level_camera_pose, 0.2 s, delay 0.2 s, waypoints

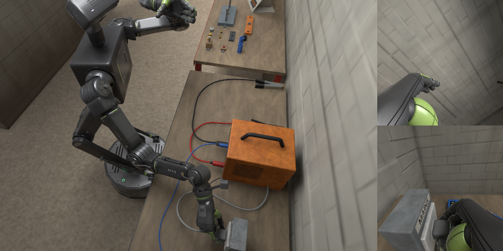R 117 895 195, 60 75 -29, -40 -3 -92, 11, tips 5 36 121, 13 79 125, 6 45 62, -10 43 56, -22 42 51. L -47 406 778, 6 -9 -99, -100 7 -7, 96, tips 15 12 123, 21 -106 124, 4 -106 125, -13 -107 122, -28 -104 102. Camera 1848, -1 80 60, 100 1 0
R529724299560575471460497408011t500500500i500500500m500500500r500500500l500500500 L488602445506491401400507493096t500500500i500500500m500500500r500500500l500500500

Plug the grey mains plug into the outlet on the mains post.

R529724299562574472462497408000t514532484i510448479m500499501r501499501 L490602445506491401400506493096
